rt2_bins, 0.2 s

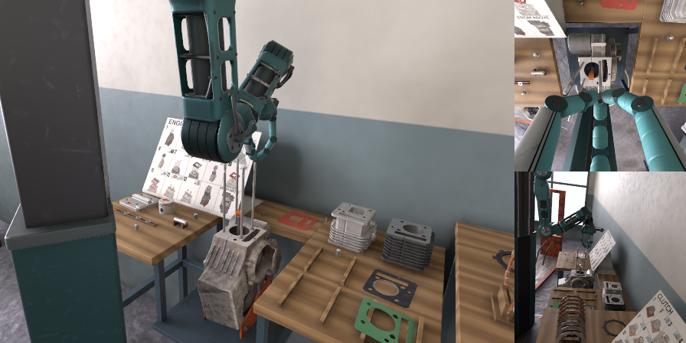R 289 225 260, 0 0 -100, 7 -100 0, 5, tips 0 -11 152, 10 6 153, -9 5 153. Base. Camera -73 -509 485, 43 85 -32, 90 -44 4

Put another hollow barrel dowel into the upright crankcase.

0 128 128 125 128 128 128 255 128 128 128 128 129 129 128 128 128 128 128 128
